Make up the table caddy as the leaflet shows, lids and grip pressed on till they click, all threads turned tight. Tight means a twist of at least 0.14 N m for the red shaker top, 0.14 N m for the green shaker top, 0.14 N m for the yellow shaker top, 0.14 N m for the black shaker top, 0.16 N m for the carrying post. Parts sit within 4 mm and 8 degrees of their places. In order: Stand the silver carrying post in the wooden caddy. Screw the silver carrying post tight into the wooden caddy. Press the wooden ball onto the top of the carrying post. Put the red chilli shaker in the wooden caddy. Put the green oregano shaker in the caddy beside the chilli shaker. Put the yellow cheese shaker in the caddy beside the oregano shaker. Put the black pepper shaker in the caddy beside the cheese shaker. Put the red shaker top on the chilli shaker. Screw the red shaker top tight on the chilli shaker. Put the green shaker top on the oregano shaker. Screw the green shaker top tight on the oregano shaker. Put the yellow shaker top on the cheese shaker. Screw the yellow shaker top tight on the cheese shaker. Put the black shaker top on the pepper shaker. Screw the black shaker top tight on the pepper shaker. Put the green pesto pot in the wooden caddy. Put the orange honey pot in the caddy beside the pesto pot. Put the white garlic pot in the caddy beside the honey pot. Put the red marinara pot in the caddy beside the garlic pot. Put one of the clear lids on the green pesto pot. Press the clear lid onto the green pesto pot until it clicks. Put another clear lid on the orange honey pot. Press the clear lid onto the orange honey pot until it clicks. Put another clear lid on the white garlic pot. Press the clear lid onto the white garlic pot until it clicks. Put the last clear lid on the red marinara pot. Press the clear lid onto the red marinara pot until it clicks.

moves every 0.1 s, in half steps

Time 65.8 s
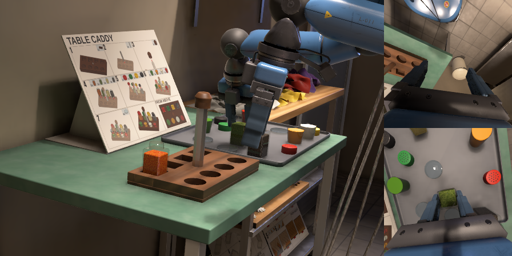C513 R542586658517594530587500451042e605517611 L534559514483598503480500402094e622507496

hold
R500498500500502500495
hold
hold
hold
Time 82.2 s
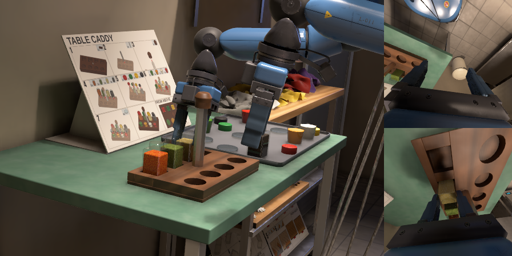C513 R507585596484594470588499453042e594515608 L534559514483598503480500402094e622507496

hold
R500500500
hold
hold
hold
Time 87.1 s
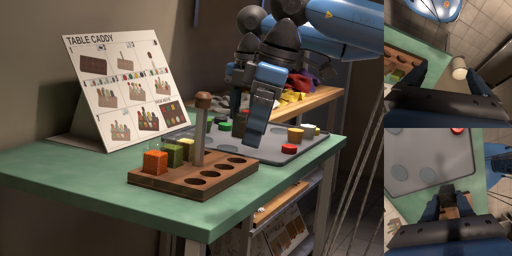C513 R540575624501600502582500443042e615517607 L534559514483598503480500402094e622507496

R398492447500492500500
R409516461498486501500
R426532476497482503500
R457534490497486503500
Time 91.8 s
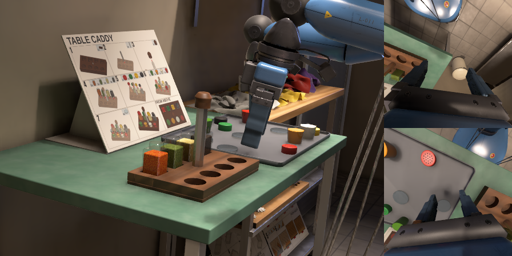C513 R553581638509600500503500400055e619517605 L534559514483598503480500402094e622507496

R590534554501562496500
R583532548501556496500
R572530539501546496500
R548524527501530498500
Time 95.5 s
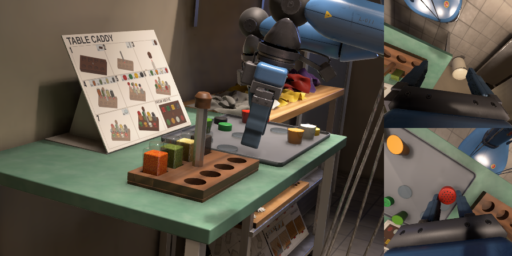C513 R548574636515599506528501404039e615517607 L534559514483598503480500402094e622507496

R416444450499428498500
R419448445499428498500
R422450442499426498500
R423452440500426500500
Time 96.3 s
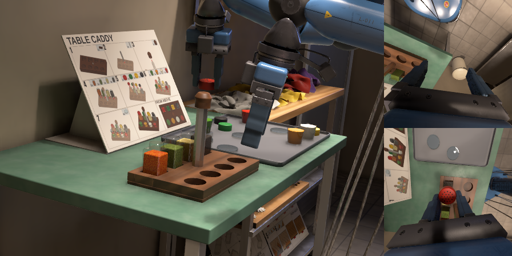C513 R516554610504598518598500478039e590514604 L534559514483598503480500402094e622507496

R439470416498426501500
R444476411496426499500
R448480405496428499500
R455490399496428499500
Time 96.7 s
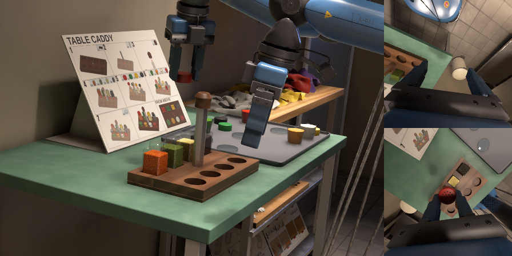C513 R501547588494599516591499541039e580510598 L534559514483598503480500402094e622507496

R458504398495430497500
R466536410495440497500
R474568427495452497500
R483590457496470499500
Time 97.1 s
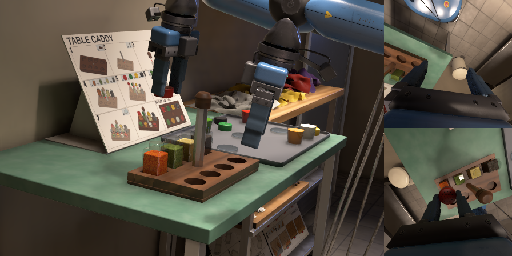C513 R493555568491599509563499578039e573506591 L534559514483598503480500402094e622507496

R493594483498488501500
R499574498
R501544502498500501500
R501520504
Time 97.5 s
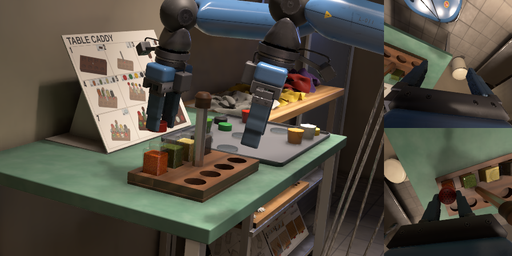C513 R492570566490599507558500582039e572505590 L534559514483598503480500402094e622507496

R502506501
hold
R500500500
hold
hold
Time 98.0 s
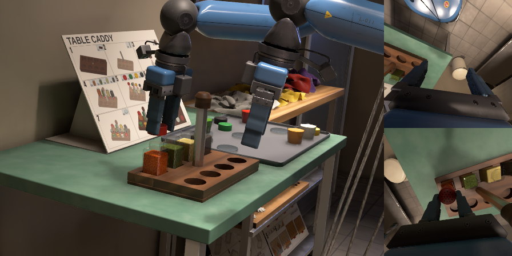C513 R492571566490599507558500581039e573505590 L534559514483598503480500402094e622507496

hold
R501508502
R501520502
R500528500
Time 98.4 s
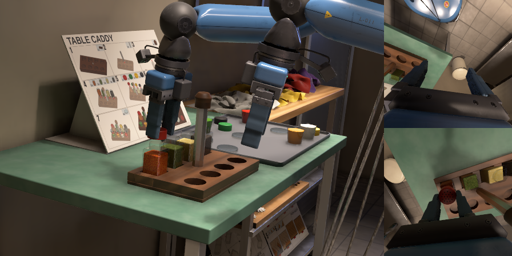C513 R493574566490599507558500581039e572505590 L534559514483598503480500402094e622507496

R500528500
R500520500
R500512500
R502506499
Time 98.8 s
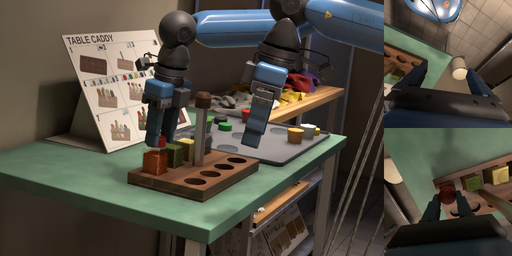C513 R492578566490599507558500581039e571504590 L534559514483598503480500402094e622507496

hold
R501506502500500500500
hold
R500506500500508500500
R498506499500548500500
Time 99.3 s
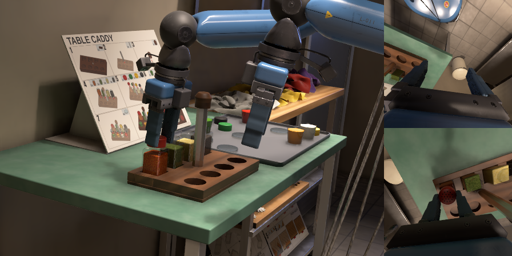C513 R493578566490599507559500581039e572505590 L534559514483598503480500402094e622507496

R498506499500590500500
R496506499500610500500
R494506500500614500500
R494504500500614500500
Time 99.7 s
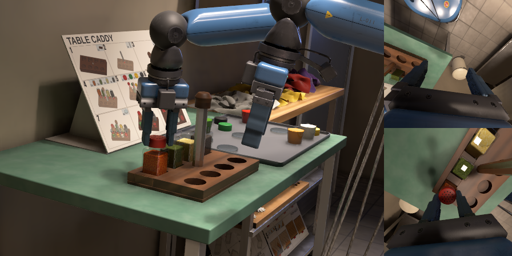C513 R491578566498599513599500516039e565499587 L534559514483598503480500402094e622507496

R494504502498614501500
R495504504498614501500
R495504506500614500500
R497504505500614500500
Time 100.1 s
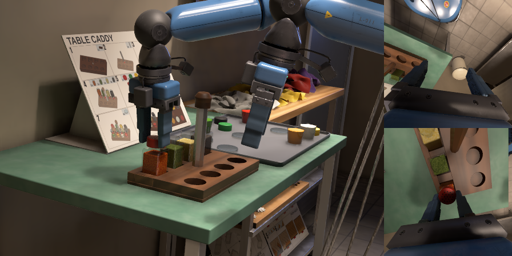C513 R490578566507599510583500444039e556493586 L534559514483598503480500402094e622507496

R498504507500614500500
R500504506500614500500
R500504506500614500500
R502504508500612500500
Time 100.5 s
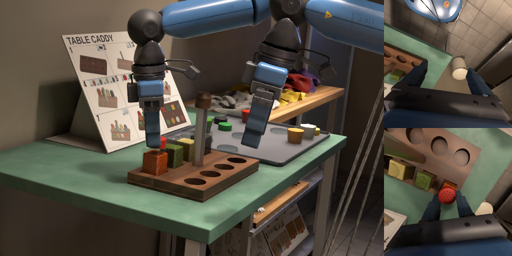C513 R490578567512599501511500401039e554491588 L534559514483598503480500402094e622507496

R502504508501614502500
R504504507500614500500
R506502505500612500500
R506502505500614500500
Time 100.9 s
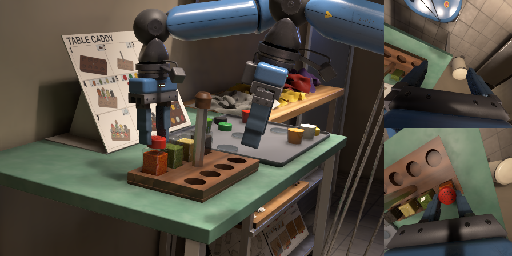C513 R490578568508599491424500435039e560497593 L534559514483598503480500402094e622507496

R507502502500614500500
R507502502500614500500
R506502500500614500500
R506502498500612500500
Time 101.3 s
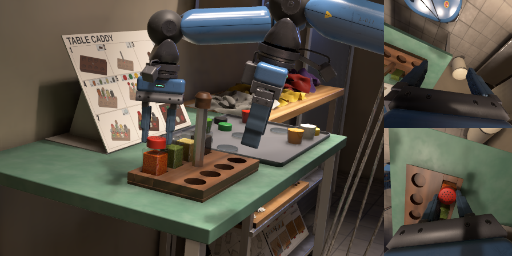C513 R491578569498599488401500516039e568504595 L534559514483598503480500402094e622507496

R506502498501612502500
R505502496500612500500
R505502496500604500510
R503502497500566500509
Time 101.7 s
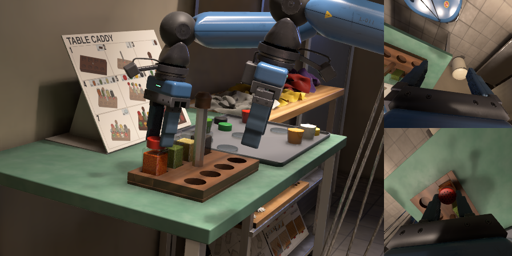C513 R493579568490599493446500584039e574507594 L534559514483598503480500402094e622507496

hold
hold
R500500500
hold
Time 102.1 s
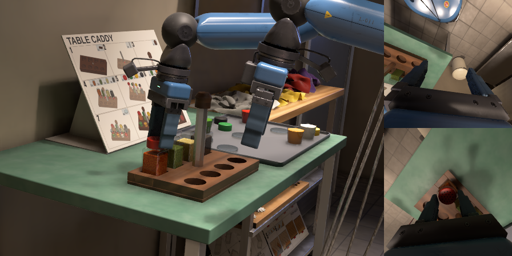C513 R493579568489599494455500589048e574507594 L534559514483598503480500402094e622507496

R500498500500492500500
R499498502500454500500
R497498503500412500500
R495498504500392500500
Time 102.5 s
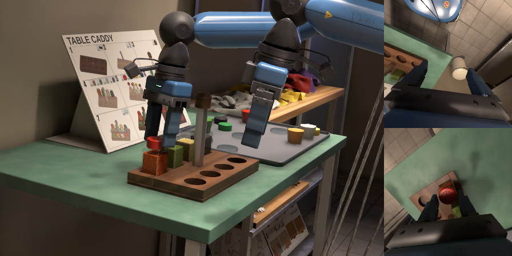C513 R492578568492599491427500568048e573506595 L534559514483598503480500402094e622507496

R495500504500388500500
R494500502500386500500
R494498500500386500500
R496498499500386500500
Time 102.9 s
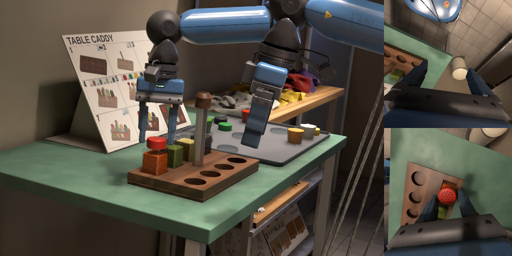C513 R491578569500599488400500499048e566502594 L534559514483598503480500402094e622507496

R498500499500386500500
R497500497500384500500
R496498495500384500500
R496498495500386500500
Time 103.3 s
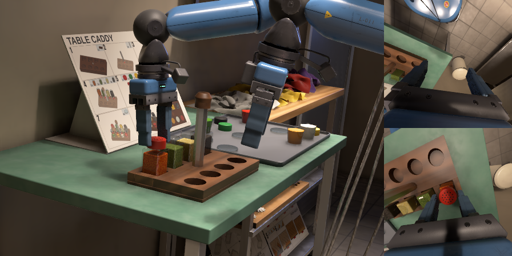C513 R490579568509599492437500422048e558495591 L534559514483598503480500402094e622507496

R498500494500386500500
R500500494500386500500
R501498496500386500500
R503498495500386500500
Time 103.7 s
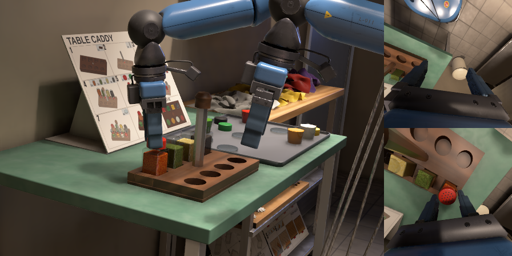C513 R490578567512599504530500405048e554491587 L534559514483598503480500402094e622507496

R503500495500386500500
R505500496500386500500
R506500498500386500500
R506500500500386500500
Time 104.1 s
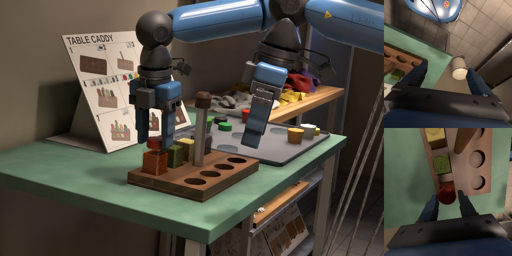C513 R491578566506599511588500452048e559495586 L534559514483598503480500402094e622507496

R506500498500386500500
R506500500500386500500
R505500503500392500487
R504500501500430500500
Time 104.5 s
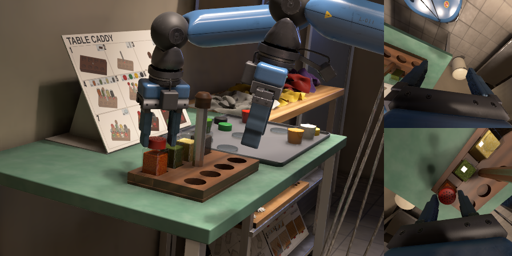C513 R492578566495599511589500545048e568502588 L534559514483598503480500402094e622507496

R502500499500474500500
hold
hold
hold
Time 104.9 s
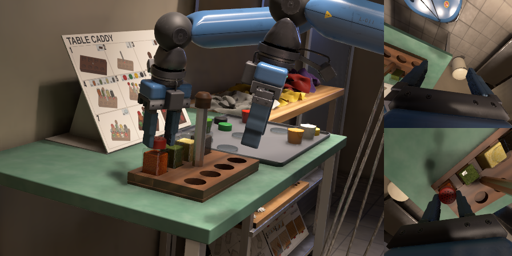C513 R492578566493599510583500555039e569502588 L534559514483598503480500402094e622507496

hold
R500500500501500502494
hold
R498500501500500500500
